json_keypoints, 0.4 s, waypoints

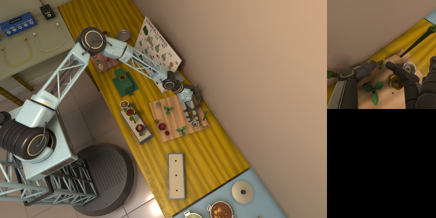R 900 -63 95, 48 -49 -73, -68 -73 5, 24, tips 0 -26 176, 30 125 157, 0 22 178, -30 125 157. Base. Camera 468 -498 1401, 16 36 -92, 87 -49 -4
{"arm": {"points": [843.0, -4.2, 182.6, 915.1, -46.5, 93.8, 885.2, -79.0, 96.0], "thumb": [0.0, -26.0, 175.9], "index": [30.3, 124.6, 156.8], "middle": [0.0, 21.6, 178.3], "ring": [-30.3, 124.6, 156.8]}, "base": [0.0, 0.0, 0.000]}

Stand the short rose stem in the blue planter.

{"arm": {"points": [841.9, -3.9, 162.6, 911.3, -49.3, 74.1, 887.7, -75.0, 75.6], "thumb": [0.0, -21.1, 176.1], "index": [30.3, 124.6, 157.7], "middle": [0.0, 15.8, 178.1], "ring": [-30.3, 124.6, 157.7]}, "base": [-0.1, 0.0, 0.000]}
